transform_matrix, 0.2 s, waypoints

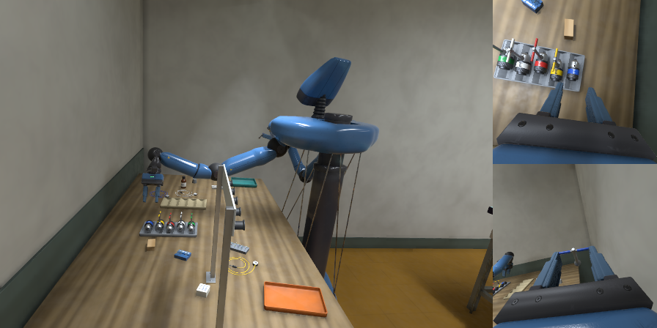R 663 -54 341, 36 90 25, 93 -36 -5, 53. L 108 882 123, -47 17 -87, 34 94 0, 44. Base. Camera -1167 1093 664, 85 -47 -25, -46 -88 10
right matrix: -0.048 0.930 0.364 0.663 -0.250 -0.364 0.897 -0.054 0.967 -0.049 0.250 0.341; gripper: 0.053
left matrix: -0.814 0.341 -0.469 0.108 0.293 0.940 0.175 0.882 0.501 0.005 -0.866 0.123; gripper: 0.044
base: 0.000 0.000 0.000

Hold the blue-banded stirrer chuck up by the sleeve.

right matrix: -0.048 0.930 0.365 0.663 -0.251 -0.364 0.897 -0.054 0.967 -0.049 0.251 0.340; gripper: 0.043
left matrix: -0.818 0.338 -0.466 0.108 0.291 0.941 0.172 0.882 0.497 0.005 -0.868 0.122
